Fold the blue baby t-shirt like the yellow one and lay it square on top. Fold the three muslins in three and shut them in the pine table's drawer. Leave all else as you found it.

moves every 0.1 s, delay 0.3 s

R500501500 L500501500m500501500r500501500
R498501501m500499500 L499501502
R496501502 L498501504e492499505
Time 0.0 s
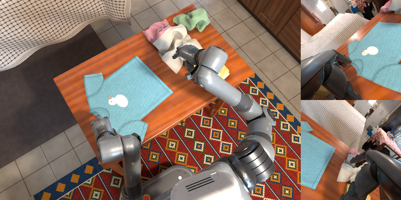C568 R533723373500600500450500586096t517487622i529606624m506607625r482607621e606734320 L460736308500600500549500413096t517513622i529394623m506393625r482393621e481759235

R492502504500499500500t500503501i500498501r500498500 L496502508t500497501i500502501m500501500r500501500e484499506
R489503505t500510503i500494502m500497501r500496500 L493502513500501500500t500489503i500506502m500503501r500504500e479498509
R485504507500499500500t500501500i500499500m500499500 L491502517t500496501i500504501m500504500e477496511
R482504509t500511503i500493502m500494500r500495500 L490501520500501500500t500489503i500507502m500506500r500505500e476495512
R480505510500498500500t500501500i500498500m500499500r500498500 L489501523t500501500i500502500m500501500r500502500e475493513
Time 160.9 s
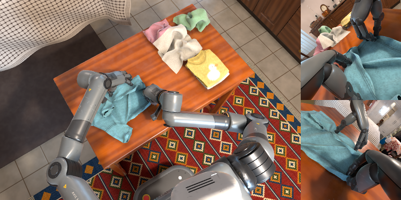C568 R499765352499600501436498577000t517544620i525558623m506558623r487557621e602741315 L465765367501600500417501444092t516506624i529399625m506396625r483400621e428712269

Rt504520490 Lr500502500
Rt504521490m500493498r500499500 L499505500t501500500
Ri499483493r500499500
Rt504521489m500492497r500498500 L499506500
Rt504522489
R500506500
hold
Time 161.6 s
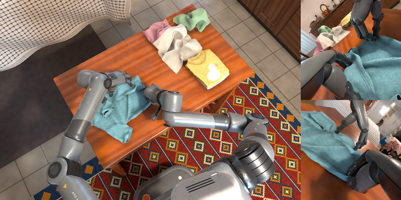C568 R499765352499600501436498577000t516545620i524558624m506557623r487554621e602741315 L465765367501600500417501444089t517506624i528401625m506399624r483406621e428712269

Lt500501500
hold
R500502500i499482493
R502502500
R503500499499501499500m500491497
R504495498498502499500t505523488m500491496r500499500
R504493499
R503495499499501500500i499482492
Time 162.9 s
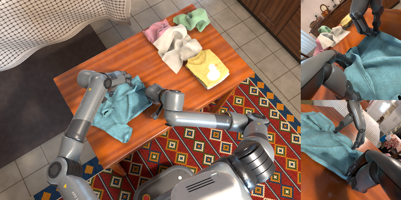C568 R501762351500600499438501578000t516545621i524557624m506556624r487552621e602740316 L465765367501600500417501444090t517506624i528401625m506399624r483406621e428712269

hold
hold
hold
R499502501
hold
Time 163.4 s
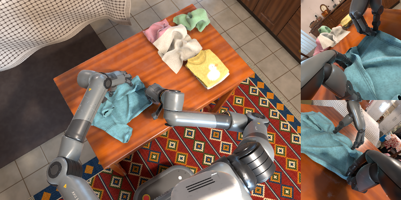C568 R501762351501600499438501578000t516545621i524557624m506556624r487552621e602740316 L465765367501600500417501444090t517506624i528401625m506399624r483406621e428712269

hold
R500502500
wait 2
R501502500
R503502499
R504501498
R504501498
R504501498
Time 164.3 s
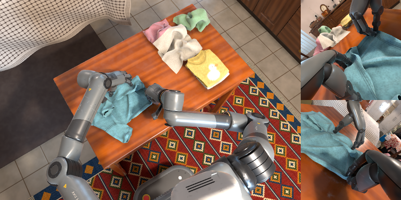C568 R501762351501600499438501578000t516545621i524557624m506556624r487552621e602740316 L465765367501600500417501444090t517507624i528401625m506400624r483406621e428712269

R504502498
R504502498
R504501498
R498501501
hold
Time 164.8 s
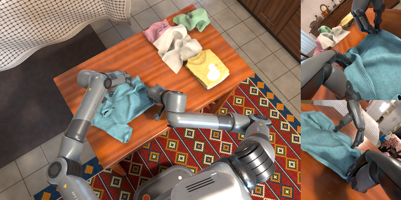C568 R504762349501600499438501578000t516545621i524557624m506556624r487552621e604740314 L465765367501600500417501444090t517507624i528401625m506400624r483406621e428712269

hold
hold
hold
hold
L499503499i500501500
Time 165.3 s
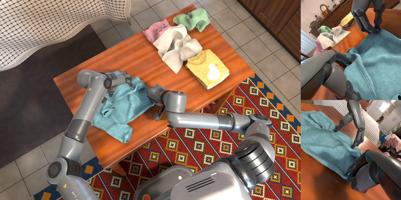C568 R504762349501600499438501578000t516545621i524557624m506556624r487552621e604740314 L465765367501600500417501444090t517507624i528400625m506400624r483406621e428712269

L499499499499499501500t500501500i500499500m500499500r500497500
R499501501 L499494500t500502499i500498500m500498500r499493500
R499501501 L499488500500498501500t501500500i500499500m500500501
R499501501 L500483499500497500500i500502500m500501500r500498500
R499501501501499500500 L500482498500496500500t500491502i500507501m500504500r500505500
L500483498500495500500t500479503i499513502m500508500r501506500
L499485498500494500500t500497500i500503500m500503500r500503500
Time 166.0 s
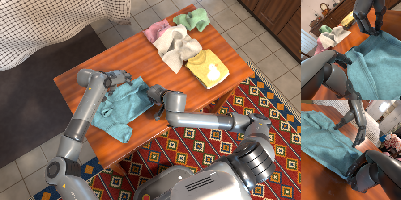C568 R503762350501600499438501578000t516545621i524557624m506556624r487552621e604740315 L464762367500600499418499442093t517508623i529399625m506398625r483400621e427711268

R500501501500499501500 L499488496500494500500t500501500r500503500
L498490494500493500500t500495500i500503500m500502500
R500501500500498500500 L498492491500491500500t500503498i500501499
L497493489500490500500t500504498i500502499m500505500r500503500
R499501499500497500500 L497494486500489500500t500506498i500500499
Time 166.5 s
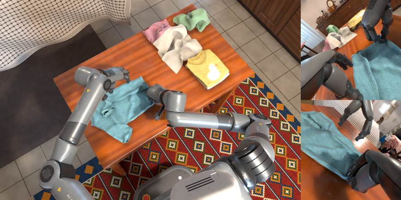C568 R503762350500600500437500578000t516545621i524557624m506556624r487552621e604740315 L464753365499600499424499435076t517498625i528407625m506404625r483405621e424709265

R500501499500497500500 L497494484500488500500t500499499i500503500m500505500r500504500
R500501500500497500500 L497495482500487500500t500496500e486496478
R500501500500496500500 L498495480500486500500t500495500i500505500m500505500r500504500
R500501500500496500500 L498495479500486500500t500495500m500503500r500503500
R500501500500496500500 L498496479500485500500t500494500r500505500
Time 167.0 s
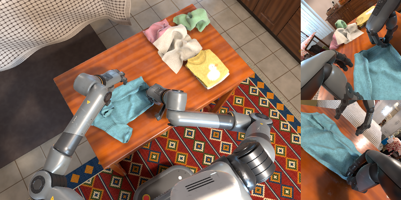C568 R503762350500600500434500575000t516545621i524557624m506556624r487552621e605739315 L462748359499600499439499421073t517499624i528410625m506410625r484410621e417708257

R500501500500496500500 L498497479500485500500t500483499i499509500m500505499
R500501500500496500500 L499498480500485500500t500497500i500504500m500504500r500504500
R500501500500496500500 L500498481500485500500t500497500i500503500
R500501500500496500500 L501499481500485500500t500492499i500506499m500505499r500503500
R501501500500497500500 L502500483500486500500t499500500i500501500m500501500
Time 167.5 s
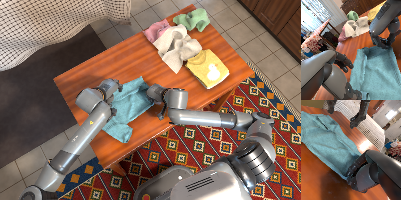C568 R503762350500600500428500570000t516545621i524557624m506556624r487552621e606738315 L461745347499600500464499407056t517489624i527417625m506415625r484416621e412708245

R501501500500497500500 L503501485499486500500t500494500i500504500m500503500r500503500
R500501500500497500500 L504502486499486500500t500503500i500499500
R500501500500497500500 L505502486499487500500t500501500i500501500r500502500
R500501500500497500500 L505502486499487500500t500499500i500501500r500503500
R500501500500497500500 L505503486499486500500t500492499i500505500m500501500r500504500
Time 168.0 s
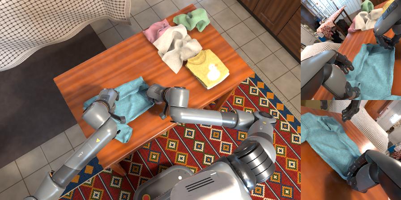C568 R503762350500600500423500564000t516545621i524557624m506556624r487552621e608737316 L461744338499600500492500400045t517483623i526422625m506420624r484420621e410710238

R500501500500497500500 L505503486499486500500t500499500i500500501
R500501500500496500500 L506503486499486500500t501492499i500505500m500504500r500503500
R500501500500496500500 L506504485499486500500t500501501i500501500m500502500e502503503
R500501500500497500500 L506505486499486500500t500500501i500503499m500505500r500503500
R500501500500497500500 L506505486499485500500t500497500i500504500m500501500
